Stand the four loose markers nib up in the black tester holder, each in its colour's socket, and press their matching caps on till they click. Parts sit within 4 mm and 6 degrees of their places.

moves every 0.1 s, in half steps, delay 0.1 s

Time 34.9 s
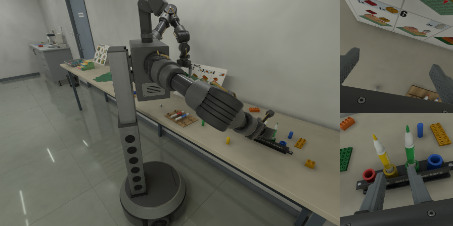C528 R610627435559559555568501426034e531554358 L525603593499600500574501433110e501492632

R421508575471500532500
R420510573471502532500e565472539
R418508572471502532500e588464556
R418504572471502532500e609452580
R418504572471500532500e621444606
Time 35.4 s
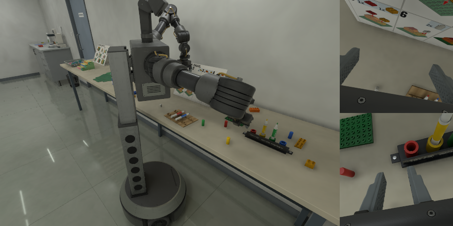C528 R592628451543581539567501425034e547547368 L525603593499600500574501433110e501492632

R421504571471500532500
R419506570469502531500
R419504568469502531500
R418504568469502531500
R417502570471504532500
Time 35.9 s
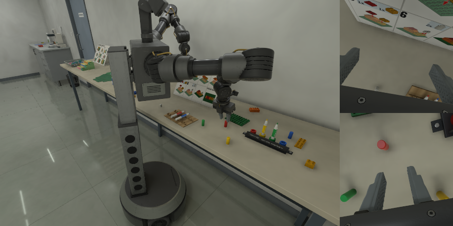C528 R572629468519596518566501425034e573533404 L525604594499600500574501433110e501491632

R416502572471504532500e545460679
R416500572471502532500e527470670
R416498572473502533500e513484656
R414498571473502533500e504498640
R416500567473502533500e495508630
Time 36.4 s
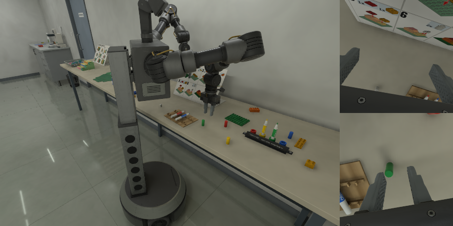C528 R551629486493600494564500423034e580527445 L525604594499600500574501433110e501491632

R418498568473502533500
R417496570475502533500
R415500569478502530500
R416508567483500524500
R425518553487500517500
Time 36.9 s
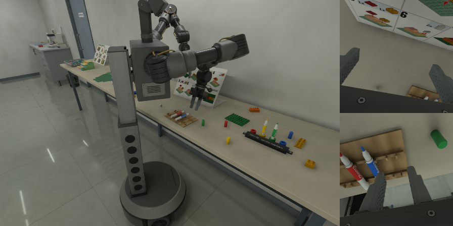C528 R530630503468591474563500422034e576533473 L525604594499600500574501433110e501492632

R445528533
R465526513
R485516501500500500500
hold
hold
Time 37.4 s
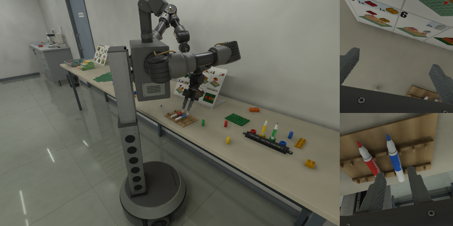C528 R522634507465589472563500422034e574540481 L525604593499600500574501433110e501492632

hold
R490528492
R478554484
R473564480
R481552482
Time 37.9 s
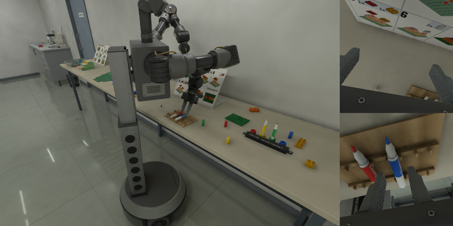C528 R519642505464589472563500422034e574547481 L525604594499600500574501433110e501492632

R489530490e500522506
hold
hold
R500500500500500500466
hold
R501502498
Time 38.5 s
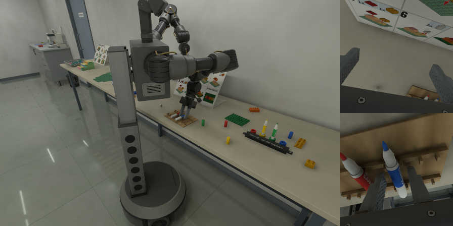C528 R518646504465589472563500422034e574550482 L525604594499600500574501433110e501492632

hold
hold
hold
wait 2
R500472500
R503442497
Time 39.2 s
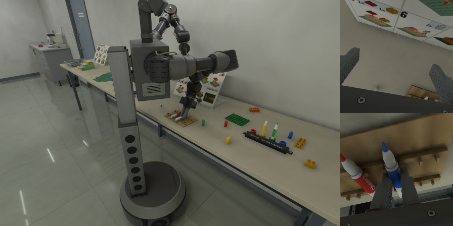C528 R518646503464589472563500422014e574549482 L525604594499600500574501433110e501492632

R523420485503500497500
R543418469507500492500
R571434452512500485500
R590454441516500480500
R599468434519498477500e514436386
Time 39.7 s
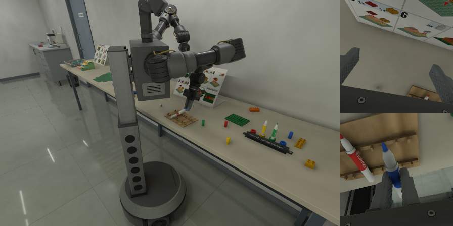C528 R528629497471593477563500422014e578531465 L525604594499600500574501433110e501492632

R601470435520498473500
R601472435523498472500
R602470437524498470500
R603470435524498470500
R603470435523498472500
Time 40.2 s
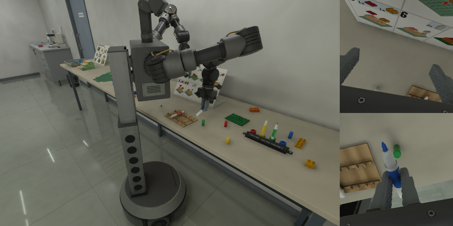C528 R553621481494600496564501423014e578521431 L525604594499600500574501433110e501492632

R601470435523498472500e465490353
R603468435523500472500
R602468437523500472500
R602468437523500472500
R602466437524498470500
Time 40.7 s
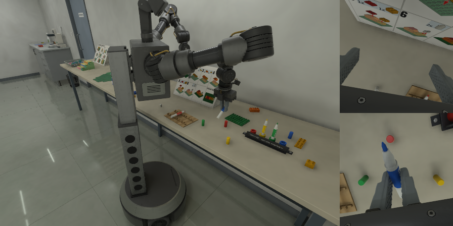C528 R581613463519596518565501424014e566522394 L525604594499600500574501433110e501492632

R600466437523498472500
R600464437523498472500
R600464437525498473500
R600464437526498471500e429542427
R600464437526500471500
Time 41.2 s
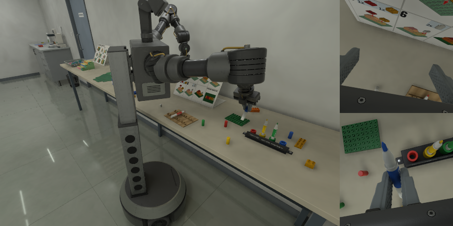C528 R606604447540584537567501426014e547533369 L525604594499600500574501433110e501492632

R602462437526500471500
R600464437525498473500
R602470437525498473500
R597486438525498473500
R585524448525498473500
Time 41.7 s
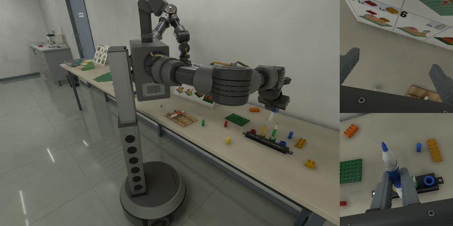C528 R629597432555565552568501426014e539542362 L525604594499600500574501433110e501492632

R563562461522498474500
R537592480518500479500e517548511
R515598493514500486500
R500588504507500492500
R497568508
